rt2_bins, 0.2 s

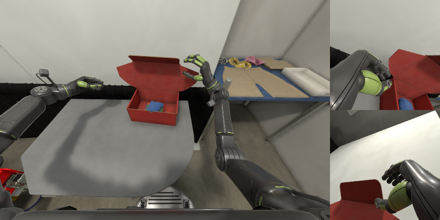R 606 -101 1106, 50 87 1, -3 0 100, 45, tips 15 17 124, 21 77 126, 4 77 126, -13 78 122, -28 79 109. L 604 350 1011, 18 -95 -27, -98 -19 1, 3, tips 15 -38 124, 21 -57 125, 4 -56 125, -12 -57 121, -28 -59 109. Base. Head 0 48. Camera 102 2 1361, 67 0 -74, 0 -100 0

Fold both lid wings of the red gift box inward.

0 128 126 128 127 140 129 134 128 128 128 128 128 128 128 128 128 128 128 128 128 128 128 129 128 128 130 128 128 242 128 129 128 128 128 128 128 127 128 128 128 128 128 128 128 128 128 128 128 128
